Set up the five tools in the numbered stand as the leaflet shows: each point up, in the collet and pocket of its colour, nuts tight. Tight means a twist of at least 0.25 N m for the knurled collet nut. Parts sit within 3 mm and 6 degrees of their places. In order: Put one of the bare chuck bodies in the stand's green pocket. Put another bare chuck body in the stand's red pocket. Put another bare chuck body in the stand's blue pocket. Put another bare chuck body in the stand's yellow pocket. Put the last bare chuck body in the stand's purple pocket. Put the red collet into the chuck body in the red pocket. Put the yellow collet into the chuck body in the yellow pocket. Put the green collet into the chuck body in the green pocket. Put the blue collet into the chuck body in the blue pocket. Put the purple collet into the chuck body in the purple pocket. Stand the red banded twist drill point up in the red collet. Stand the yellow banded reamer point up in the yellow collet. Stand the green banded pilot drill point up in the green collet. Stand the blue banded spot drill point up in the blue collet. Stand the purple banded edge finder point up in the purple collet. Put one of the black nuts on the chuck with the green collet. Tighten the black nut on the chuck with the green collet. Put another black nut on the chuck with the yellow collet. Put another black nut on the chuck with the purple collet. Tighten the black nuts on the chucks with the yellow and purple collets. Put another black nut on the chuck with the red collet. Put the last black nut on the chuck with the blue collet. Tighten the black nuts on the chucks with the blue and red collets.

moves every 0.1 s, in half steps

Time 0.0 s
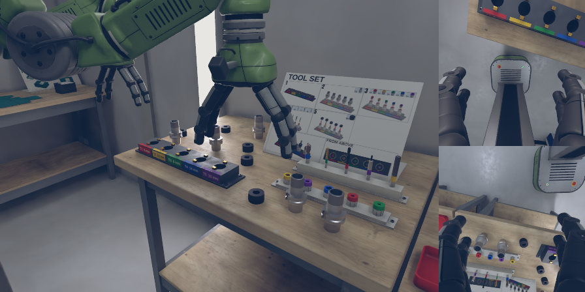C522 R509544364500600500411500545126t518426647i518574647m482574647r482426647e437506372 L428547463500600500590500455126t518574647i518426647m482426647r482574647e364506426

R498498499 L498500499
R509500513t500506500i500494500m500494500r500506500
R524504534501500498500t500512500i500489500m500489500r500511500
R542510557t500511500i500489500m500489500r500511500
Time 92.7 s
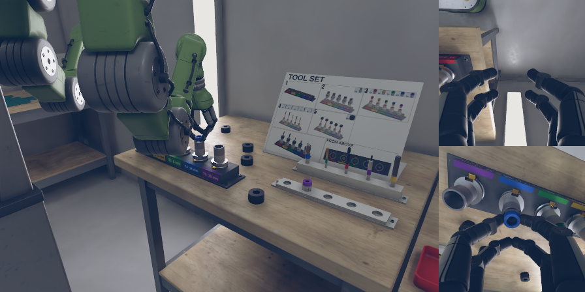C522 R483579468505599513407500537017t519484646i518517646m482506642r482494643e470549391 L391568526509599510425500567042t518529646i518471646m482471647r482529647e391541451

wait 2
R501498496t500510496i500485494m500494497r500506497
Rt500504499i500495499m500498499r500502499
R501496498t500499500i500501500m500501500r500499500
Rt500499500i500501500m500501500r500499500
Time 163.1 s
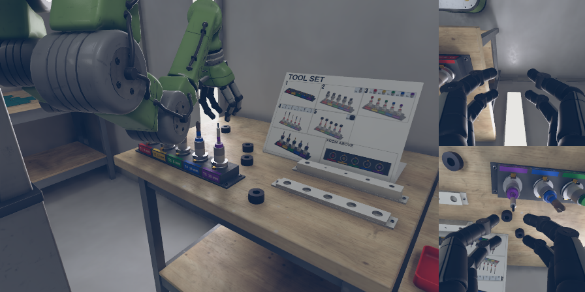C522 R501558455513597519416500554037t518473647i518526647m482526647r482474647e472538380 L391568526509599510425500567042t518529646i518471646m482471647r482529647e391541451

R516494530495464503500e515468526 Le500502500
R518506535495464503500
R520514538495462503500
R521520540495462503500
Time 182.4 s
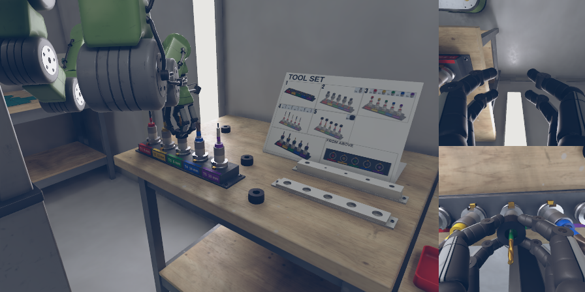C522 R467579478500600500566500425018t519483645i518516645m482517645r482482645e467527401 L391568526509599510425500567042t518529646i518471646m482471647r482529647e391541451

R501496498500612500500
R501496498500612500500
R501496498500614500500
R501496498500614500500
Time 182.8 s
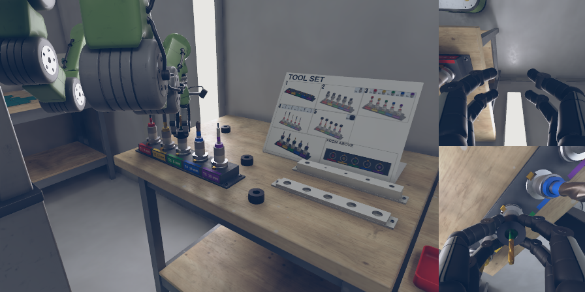C522 R467579478500600500490500401018t519483645i518516645m482517645r482482645e467531402 L391568526509599510425500567042t518529646i518471646m482471647r482529647e391541451

R501496498500612500500
R501496498500612500500
R501498498500614500500
R501498498500614500500
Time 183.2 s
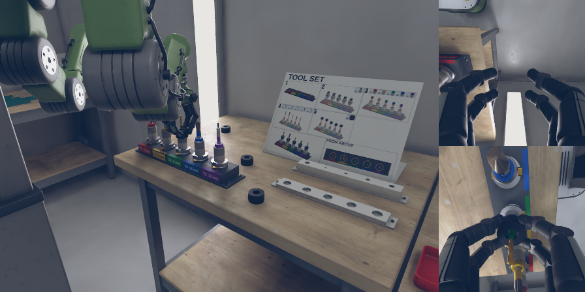C522 R467579478500600500420500440018t519483645i518516645m482517645r482482645e467535402 L391568526509599510425500567042t518529646i518471646m482471647r482529647e391541451

R501496498500614500500
R501496498500612500500
R501496498500612500500
R501498498500612500500
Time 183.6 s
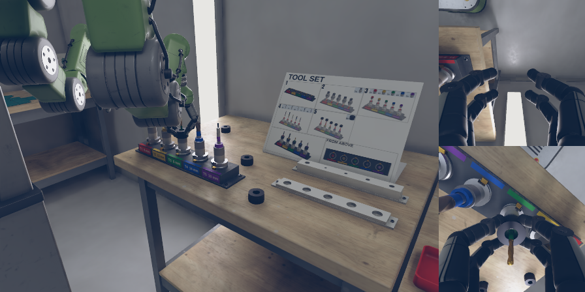C522 R467579478500600500402500518018t519483645i518516645m482517645r482482645e467539404 L391568526509599510425500567042t518529646i518471646m482471647r482529647e391541451

R501496498500614500500
R501496496500614500500
R501496496500612500500
R501496498500612500500
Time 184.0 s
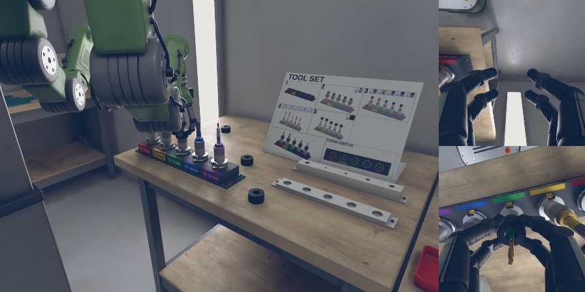C522 R467579478500600500447500585018t519483645i518516645m482517645r482482645e467542405 L391568526509599510425500567042t518529646i518471646m482471647r482529647e391541451

R501496498500614500500
R501496496500614500500
R501496496500612500500
R501496498500606500500t499509496i501486494m501486494r501516494
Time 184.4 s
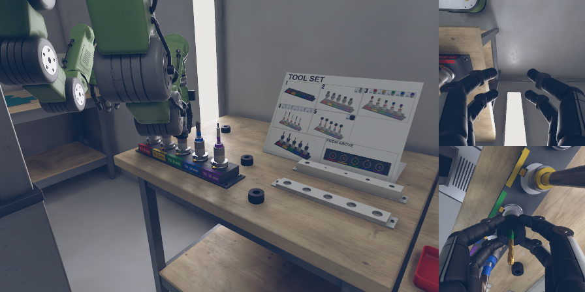C522 R467579478500600499527500596018t519483645i518516645m482517645r482482645e467544406 L391568526509599510425500567042t518529646i518471646m482471647r482529647e391541451

R501496498502568501500t500503499i500495498m500495498r500505498
R501494496t500499500i500501500m500501500r500499500
R501496496t500499500i500501500m500501500r500499500
R501498498500492500500t500499500i500501500m500501500r500499500
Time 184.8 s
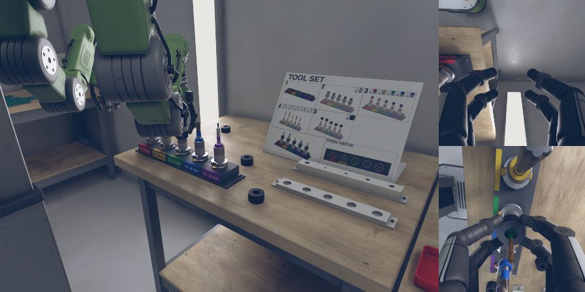C522 R467579478500600500554500584022t519481645i518518645m482518646r482480646e467545406 L391568526509599510425500567042t518529646i518471646m482471647r482529647e391541451

R499498497500456500500t500498500i500502500m500502500r500498500
R499498496500416500500t500498500i500503500m500503500r500498500
R499500496500396500500t500498500m500503500
R501500496500394500500
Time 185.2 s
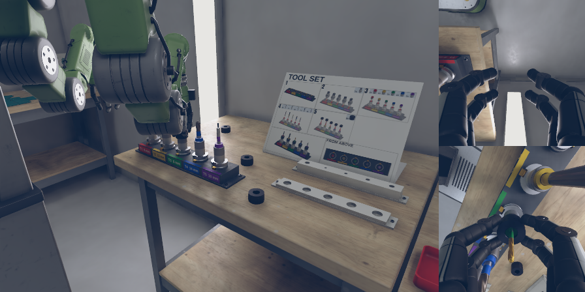C522 R467579478500600500506500600027t519478645i518521646m482521646r482478646e467543405 L391568526509599510425500567042t518529646i518471646m482471647r482529647e391541451

R501500498501394498500i500502500m500502500
R501500498501392498500t499498500i500503500m500503500r500498500
R499498497500392500500
R499498496500394500500t500498501i500502501m500502501
